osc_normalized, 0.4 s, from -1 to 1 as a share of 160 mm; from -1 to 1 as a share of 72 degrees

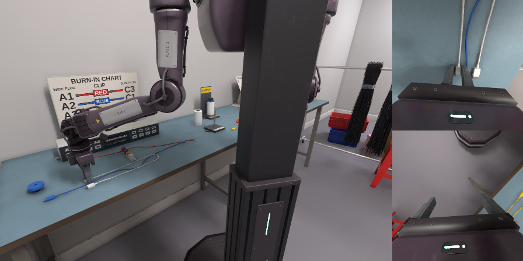R 348 -423 895, 0 0 -100, 42 91 0, 110. L 157 563 792, 0 0 -100, -86 -52 0, 18. Base. Camera -533 278 1230, 91 -18 -37, -20 -98 -1

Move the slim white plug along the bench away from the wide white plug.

[0.000, 0.000, 0.000, 0.000, 0.000, 0.000, -1.00, 0.000, -0.001, -0.004, -0.001, 0.002, 0.000, 1.00, 0.000, 0.000, 0.000]
